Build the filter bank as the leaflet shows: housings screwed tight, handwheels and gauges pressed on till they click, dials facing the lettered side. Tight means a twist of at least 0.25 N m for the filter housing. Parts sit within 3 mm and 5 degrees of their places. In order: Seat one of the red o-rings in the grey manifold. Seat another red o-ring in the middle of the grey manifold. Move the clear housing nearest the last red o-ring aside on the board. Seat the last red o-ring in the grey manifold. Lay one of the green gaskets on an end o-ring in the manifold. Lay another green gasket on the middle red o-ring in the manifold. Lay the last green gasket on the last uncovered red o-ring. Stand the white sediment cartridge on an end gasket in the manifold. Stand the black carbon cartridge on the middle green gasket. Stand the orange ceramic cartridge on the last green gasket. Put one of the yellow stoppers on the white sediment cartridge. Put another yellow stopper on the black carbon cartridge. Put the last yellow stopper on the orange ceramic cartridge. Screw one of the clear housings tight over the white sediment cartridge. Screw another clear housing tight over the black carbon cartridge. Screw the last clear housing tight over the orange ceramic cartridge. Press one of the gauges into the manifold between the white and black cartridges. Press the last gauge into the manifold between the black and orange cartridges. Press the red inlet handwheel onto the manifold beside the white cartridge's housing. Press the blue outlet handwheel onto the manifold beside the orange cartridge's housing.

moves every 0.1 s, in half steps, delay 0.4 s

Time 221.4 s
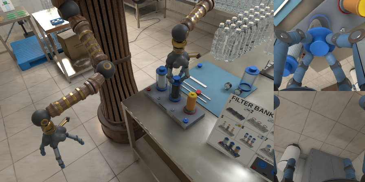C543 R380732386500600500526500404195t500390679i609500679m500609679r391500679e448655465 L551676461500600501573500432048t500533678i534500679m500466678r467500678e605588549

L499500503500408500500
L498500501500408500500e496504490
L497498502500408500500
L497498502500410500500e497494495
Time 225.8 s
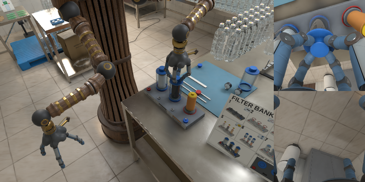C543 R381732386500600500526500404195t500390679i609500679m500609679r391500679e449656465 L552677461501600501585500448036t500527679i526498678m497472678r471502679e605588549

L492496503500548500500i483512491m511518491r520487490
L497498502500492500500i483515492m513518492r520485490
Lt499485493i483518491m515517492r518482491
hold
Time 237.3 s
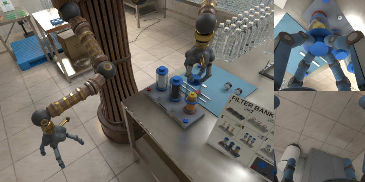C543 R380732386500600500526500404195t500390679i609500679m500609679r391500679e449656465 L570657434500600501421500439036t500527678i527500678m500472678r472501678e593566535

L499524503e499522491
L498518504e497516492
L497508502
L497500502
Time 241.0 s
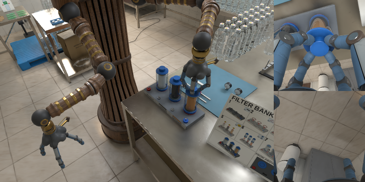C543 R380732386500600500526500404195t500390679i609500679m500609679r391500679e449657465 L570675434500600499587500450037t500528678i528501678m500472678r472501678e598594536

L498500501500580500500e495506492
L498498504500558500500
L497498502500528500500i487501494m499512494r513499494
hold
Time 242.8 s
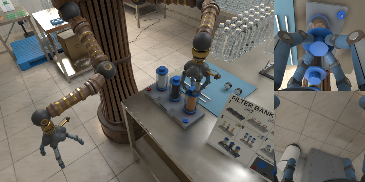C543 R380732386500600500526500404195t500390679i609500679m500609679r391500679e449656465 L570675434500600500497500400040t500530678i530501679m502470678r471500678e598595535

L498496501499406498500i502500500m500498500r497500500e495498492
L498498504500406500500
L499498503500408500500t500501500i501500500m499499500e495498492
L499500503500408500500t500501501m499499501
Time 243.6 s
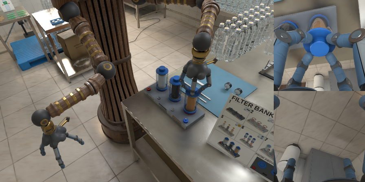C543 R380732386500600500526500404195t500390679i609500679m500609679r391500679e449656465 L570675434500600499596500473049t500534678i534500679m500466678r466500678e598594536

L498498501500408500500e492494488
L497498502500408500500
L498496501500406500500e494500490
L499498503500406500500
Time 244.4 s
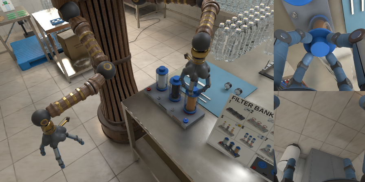C543 R380732386500600500526500404195t500390679i609500679m500609679r391500679e449656465 L570675434501600500539500592050t500535679i534500679m500465679r465500678e598592535

L498500501498406501500
L499498503500406500500e495500492
L499496503500408500500
L498496501500408500500e494498490
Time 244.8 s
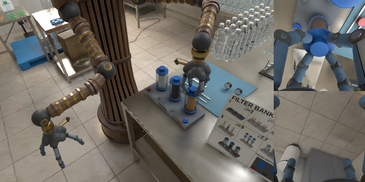C543 R380732386500600500526500404195t500390679i609500679m500609679r391500679e449656465 L570675434501600500469500595050t500535679i534500679m500465679r465500678e597592535

L499498503500408500500
L499498503500408500500e494496490
L498498504500406500500
L497498502499406498500e495498492
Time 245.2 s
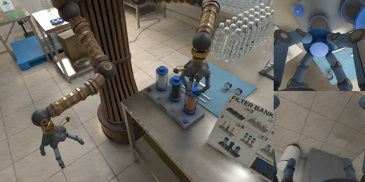C543 R380732386500600500526500404195t500390679i609500679m500609679r391500679e449656465 L570675434500600500414500551050t500535679i534500679m500465679r465500678e597591535

L498498501499408498500e495498492
L499498503498410501500e496496493
L499498503498418501500
L499498503500434500500
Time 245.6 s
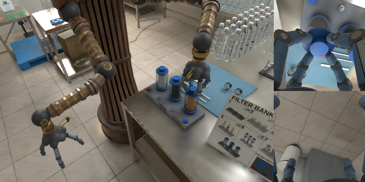C543 R380732386500600500526500404195t500390679i609500679m500609679r391500679e449656465 L570675435500600501404500473050t500535679i534500679m500465679r465500678e597589534

L498498501500464500500
L497498502
hold
hold
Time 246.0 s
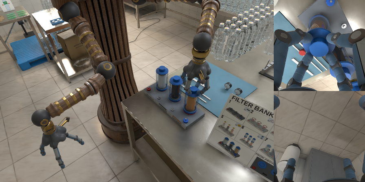C543 R380732386500600500526500404195t500390679i609500679m500609679r391500679e449656465 L570675434500600500433500426050t500535679i534500679m500465679r465500678e597587535

L499498503
Lt500498500i499500500m500501500
Lt500493500i494500500m500507500r506500500
Lt500489500i489500500m500511500r511500500
L498498501500502500500t500494500i493500500m500506500
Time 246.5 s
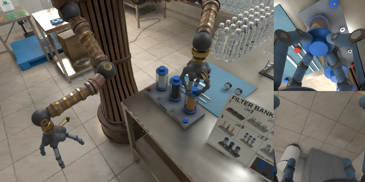C543 R380732386500600500526500404195t500390679i609500679m500609679r391500679e449656465 L570675434500600500441500420050t500535679i534500679m500465679r465500678e597587535

Lt500500499i500500499m500501499r505500500e492498488
L499500503500522500500t500495497i494500497m501507496r504500497
L499500503500552500500t500490496i488500495m501513495r509500495
L499498503500574500500t500488495i484501493m501516493r512499493e496514490
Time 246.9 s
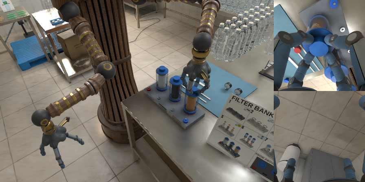C543 R380732386500600500526500404195t500390679i609500679m500609679r391500679e449656465 L570675434500600500440500420039t500528680i530500680m500471680r471500679e597587535

L499498503500588500500t500488495i483501492m501517492r514498493
L499498503500592500500e496510493
L499498503500594500500m502517492
L498498501500594500500e495508492
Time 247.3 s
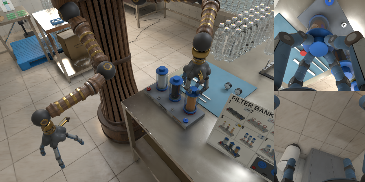C543 R380732386500600500526500404195t500390679i609500679m500609679r391500679e449656465 L570675434500600500421500439037t500527679i529499679m499471679r472501679e597588535

L498498501500594500500
L498498501500594500500
L498498501500592500500e497512495
L498498501500592500500
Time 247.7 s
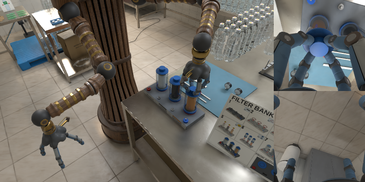C543 R380732386500600500526500404195t500390679i609500679m500609679r391500679e449657465 L570675435500600501400500505036t500527679i529499679m499471679r472501678e597589535

L497498502500594500500i484502492e496508493
L497498502500594500500
L497498502500594500500e496506493
L497498502500594500500
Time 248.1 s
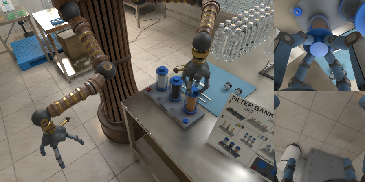C543 R380732386500600500526500404195t500390679i609500679m500609679r391500679e449656465 L570675435500600501428500569036t500527679i529499679m499471679r472501678e597591535

L497498502500594500500e496508493
L497498502500594500500i484503493m503517492r514497493
L497498502500594500500e496506493
L497498502500594500500
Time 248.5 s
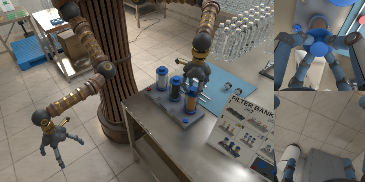C543 R381732386500600500526500404195t500390679i609500679m500609679r391500679e449656465 L570675435500600500492500600036t500527679i528499679m499471679r472501678e598592535

L497498502500594500500e497512495
L495498503500592500500
L495498503500592500500e496506493
L495498503500594500500
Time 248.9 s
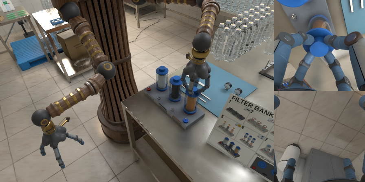C543 R380732386500600500526500404195t500390679i609500679m500609679r391500679e449656465 L570675434500600500560500580036t500527679i529500679m500471679r472500678e598593535

L495498503500594500500e496508493
L496498505500594500500
L498498504500594500500e496506493
L498498504500594500500
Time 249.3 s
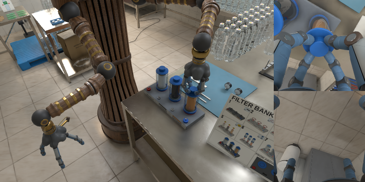C543 R380732386500600500526500404195t500390679i609500679m500609679r391500679e449656465 L570676434500600500598500521036t500527679i529500679m500472679r472501678e598594535

L496498505500594500500e496508493
L498498504500594500500
L498498504500594500500e496506493
L498498504500592500500
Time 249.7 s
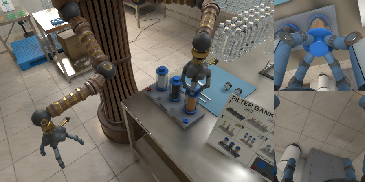C543 R380732386500600500526500404195t500390679i609500679m500609679r391500679e449656465 L570676434500600500587500450036t500527679i529500679m500472679r473500678e598595535

L498498504500584500500e495502492
L499498503500574500500
L499498503500546500500
hold
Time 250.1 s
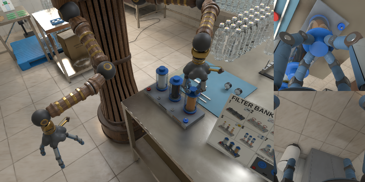C543 R380732386500600500526500404195t500390679i609500679m500609679r391500679e449656465 L570676434500600500532500405036t500527679i529500679m500472679r473500678e598595535

hold
Lt500490496i487501494m502513494r511498495
Lt500496498i495500498m501505498r504499498
Lt500501500i501500500m500499500r499500500
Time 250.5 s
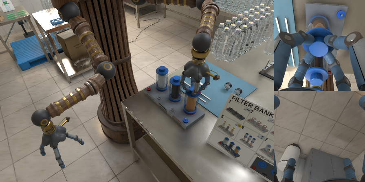C543 R380732386500600500526500404195t500390679i609500679m500609679r391500679e449656465 L570676434500600500488500401036t500527679i529500679m500472679r473500678e598596535

L499498503500494500500t500501500i501500500m500499500r499500500
L499498503500468500500t500502500i501500500m500498500r498500500
L499498503500440500500t500502500i502500500m500498500r498500500e495500492
L499498503500422500500t500505500i505500500m500495500r495500500
L497498502500412500500t500505499i504500499r494500500e495502492
L497500502500408500500r496500500e494498490
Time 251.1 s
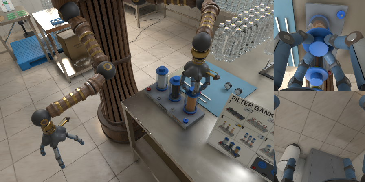C543 R380732386500600500526500404195t500390679i609500679m500609679r391500679e449656465 L570676434500600500490500400040t500529680i531501680m500470680r471500679e598596535

L498498501500406500500t500501499r499500500
L499498503500406500500m500500499e495500492
L499498503500406500500
L498498504500408500500e496504493
